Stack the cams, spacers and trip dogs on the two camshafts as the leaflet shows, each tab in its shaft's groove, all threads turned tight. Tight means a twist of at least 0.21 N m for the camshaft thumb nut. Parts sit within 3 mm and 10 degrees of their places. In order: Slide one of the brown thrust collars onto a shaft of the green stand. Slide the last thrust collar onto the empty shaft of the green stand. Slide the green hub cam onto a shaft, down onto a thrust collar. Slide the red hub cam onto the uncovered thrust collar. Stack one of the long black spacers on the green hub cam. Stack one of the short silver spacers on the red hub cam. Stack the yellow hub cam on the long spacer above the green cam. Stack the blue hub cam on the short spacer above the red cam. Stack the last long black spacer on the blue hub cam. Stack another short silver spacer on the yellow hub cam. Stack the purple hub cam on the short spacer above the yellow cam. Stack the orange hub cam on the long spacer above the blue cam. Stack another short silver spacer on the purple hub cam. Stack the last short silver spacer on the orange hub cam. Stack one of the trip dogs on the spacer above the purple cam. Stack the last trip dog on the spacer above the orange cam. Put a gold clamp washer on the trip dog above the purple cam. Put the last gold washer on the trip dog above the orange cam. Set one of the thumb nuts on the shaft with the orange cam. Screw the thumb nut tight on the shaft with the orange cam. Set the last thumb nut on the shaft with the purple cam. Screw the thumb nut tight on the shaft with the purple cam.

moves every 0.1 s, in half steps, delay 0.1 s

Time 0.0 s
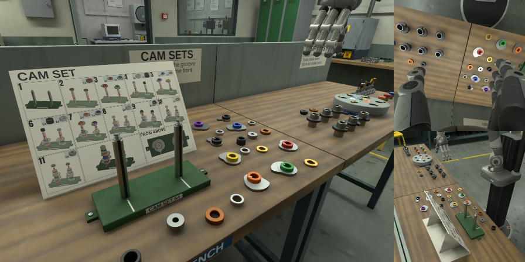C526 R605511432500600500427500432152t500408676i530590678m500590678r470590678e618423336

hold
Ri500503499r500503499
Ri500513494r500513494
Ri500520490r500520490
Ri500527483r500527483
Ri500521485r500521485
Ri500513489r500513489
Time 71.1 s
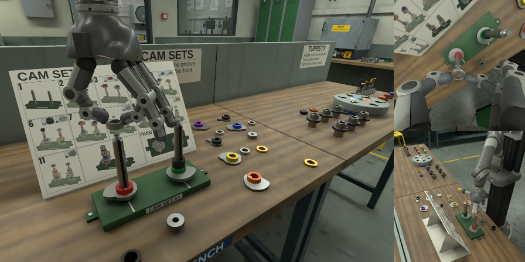C526 R463542343501600499599499486023t500473658i530597676m500520660r470594676e554445324

R502518501
R501516502
R500514500
R500516500
R500518500
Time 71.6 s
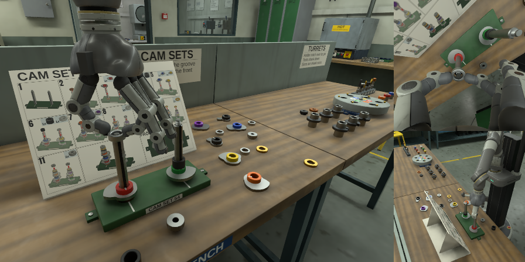C526 R463547343501600499599499486023t500473658i530597676m500520660r470594676e553446324

R500520500
R500524500494500502500
R502528501488500501500
R501536504480498502500
R501544504471498502500
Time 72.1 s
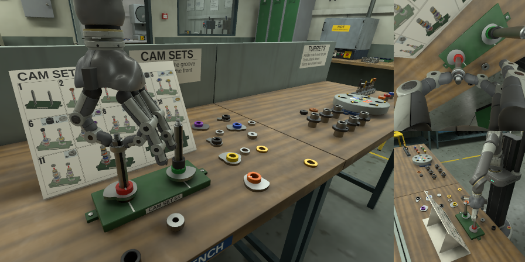C526 R463554343501600493599498487023t500474658i530597676m500520660r470594676e551449329

R501546504466500504500
R501544504466500504500e493536569
R501544504466500504500
R501544504466500506500
R501542504474500505500
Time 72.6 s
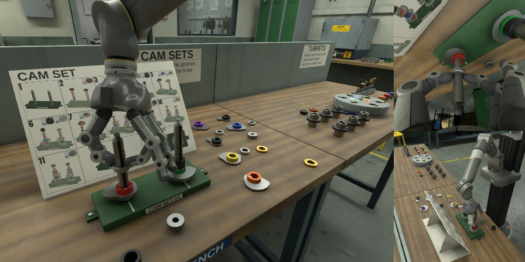C526 R463566343498593463599497488022t500474658i530597676m500519660r470594676e549459346

R501534502484500503500
R500526500492500500500
R500518500
R500510500
hold
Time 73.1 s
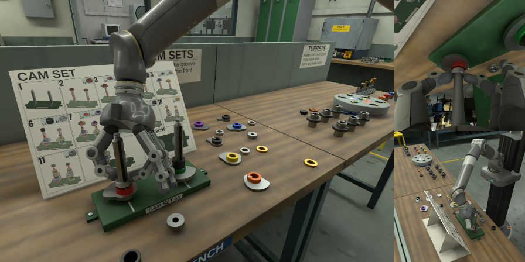C526 R463574343497588453599497488022t500474658i530597676m500519660r470594676e547464350

hold
hold
R500502500t500503499m500496498
Rt500501500m500499500
Rt500498500m500502500
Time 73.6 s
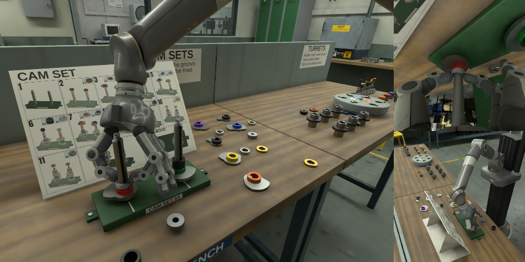C526 R463574343497588453599497488022t500474658i530597676m500520660r470594676e547464350

Rt500497500m500503500
R502498499t500495500m500505500
R500492500t500490501i500511494m500512500r500513494
R500476500t500493500i500516490r500517491
R500458500504502501500t500496500i500516490r500520488
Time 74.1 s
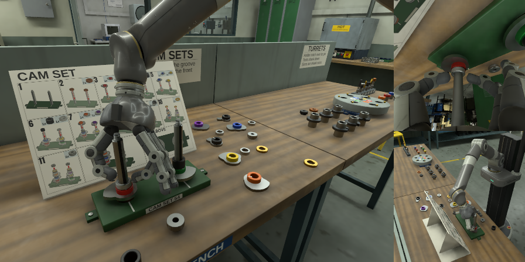C526 R463571344497589454599497488042t500465658i530609669m500531660r470607670e548463350

R502434499516504499500t500499499i500515490r500518488
R502416501526504497500i500512490r500513490
R506410505534504494500i500509493r500508494
R510416514538506495500
R521422529540506495500r500505496
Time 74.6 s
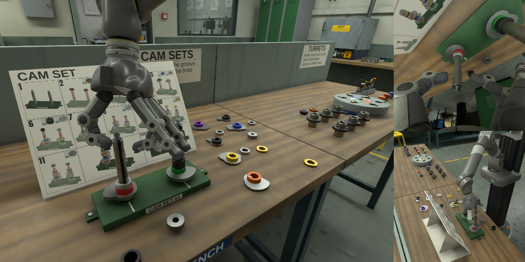C526 R464551346497597477599499483045t500465657i530624658m500533660r470621660e554448336

R534430544538506493500i500501499
R543448561529508494500r500502498
R549470569519508494500e532474497
R546486564510506497500e526484511
R541498557504506499500e522488512
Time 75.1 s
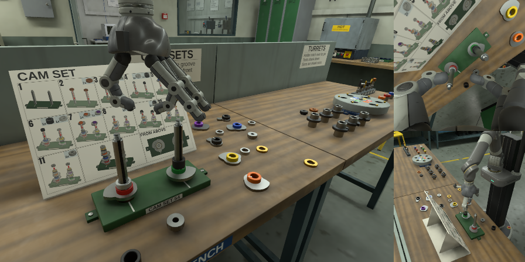C526 R475539362500600499597500476045t500465658i530625657m500533660r470625657e564439330

R553510562501508498500e523488516
R571520571499510498500
R585536571499512498500
R593550561500512500500
R594564544500512500500
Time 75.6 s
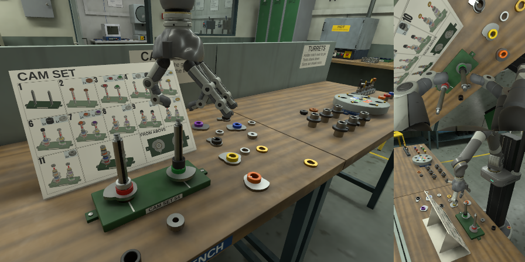C526 R495547379500600499594499467045t500465658i530625657m500533660r470625657e572435335

R595572533501510498500
R593578525501510498500
R592580521500510500500
R587578520500508500500
R578574519499506498500
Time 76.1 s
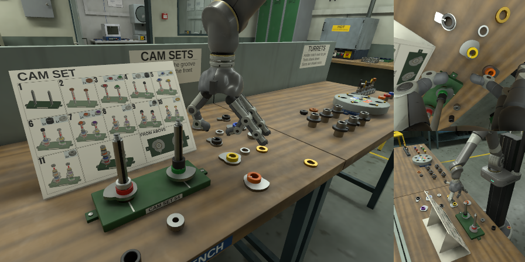C526 R521568387501600499591499458045t500465658i530625657m500533660r470625657e576434339

R553562512499504498500
R531546506
R513524502
hold
hold
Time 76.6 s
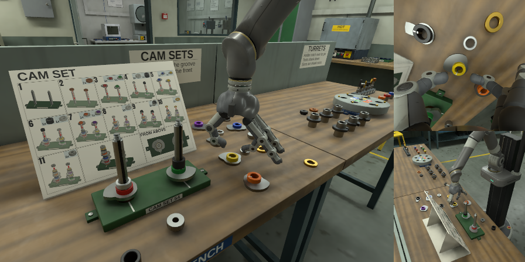C526 R529579389501600499590498457045t500465658i530625657m500533660r470625657e575436343

R500498500
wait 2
R502518499e497506511
R504534499e490514517
R502538499e486516517
R499534498
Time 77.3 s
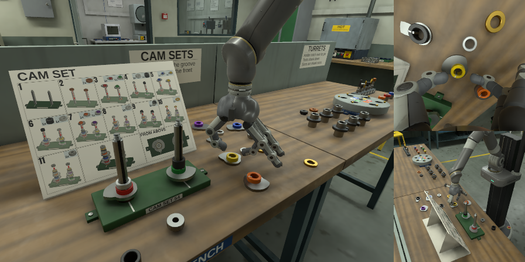C526 R529585388502600499590498457045t500465658i530625657m500533660r470625657e573439346

R500524500
R502516501
hold
R502506499
Rt500500502
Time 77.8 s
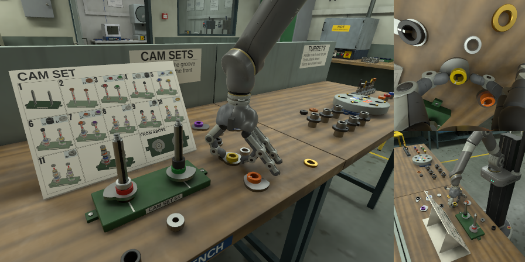C526 R529588388501600499590499457044t500466656i530625657m500533660r470625657e572440347

hold
Rt500504502m500495500
Rt500505502
Rt500505501m500495500
Rt500504501m500499499
Rt500498501m500498499
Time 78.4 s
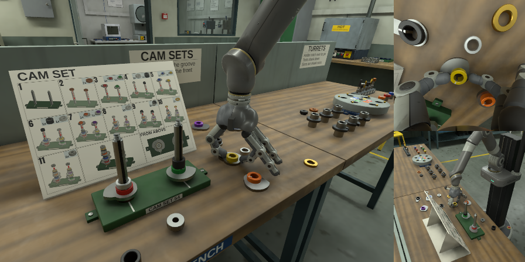C526 R529588389501600500590499457037t500470657i530625657m500530661r470625657e572440347

Rt500503499i500496503m500490496r500497503
Rt500508497i500493506m500481491r500493506
Rt500513496i500493506m500475488r500493506
Rt500512496i500492506m500476488r500492506
Rt500513496i500492506r500492506
Ri500492506r500492506
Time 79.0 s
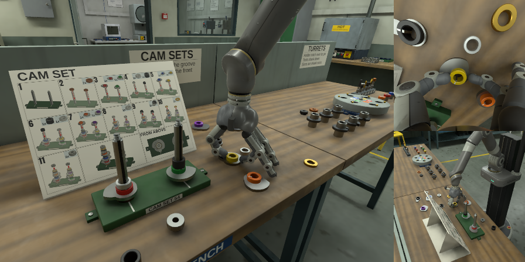C526 R529588388501600499590499457036t500470656i530614665m500529660r470615665e571440347

Rt500512496i500492505r500492505
Ri500492505r500492505
Ri500492505r500492505
Ri500492505r500492505
R502504499
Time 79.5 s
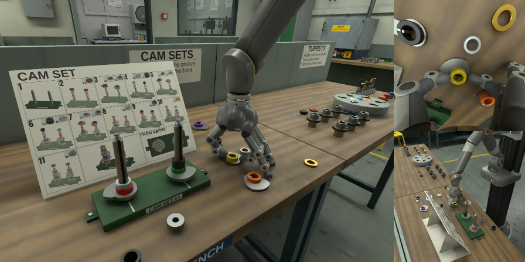C526 R529588388502600499590498457035t500470656i530607670m500529661r470607671e571440347

R500492500
R499478502
R499456502501492502500i500495502m500476487
R500436500501484502500
R499418498501470502500i500497501r500498501
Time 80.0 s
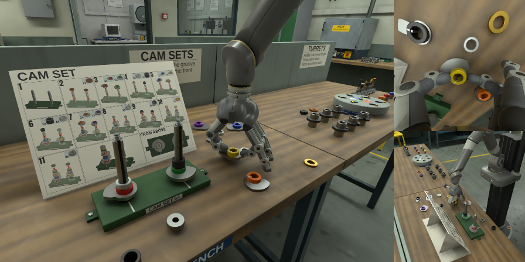C526 R529579389501600499593498462035t500470657i530599674m500529661r470601674e576436344

R498408499500456500500i500495502
R490404495500446500500
R480406487500438500500
R469414480500434500500
R457424473500434500500
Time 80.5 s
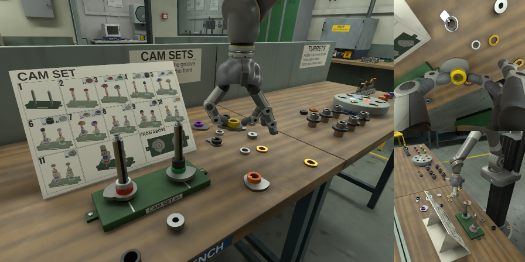C526 R525554386501600500599499515035t500470657i530594676m500529661r470600675e588428335

R446436466499434498500
R438446460499434498500
R433456455500436500500
R425462451500438500500
R425466451500444500500
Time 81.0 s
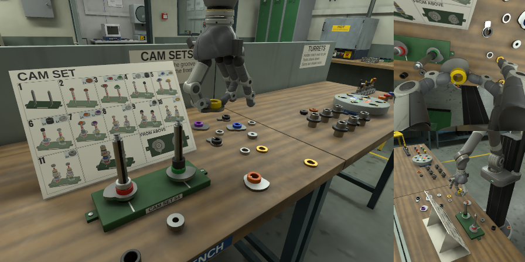C526 R506539373502600502567498574035t500470657i530594676m500529661r470600675e586428333

R426470453498452501500
R436480458499468502500e474512510
R448492465501482502500
R466508477500492500500
R479516485
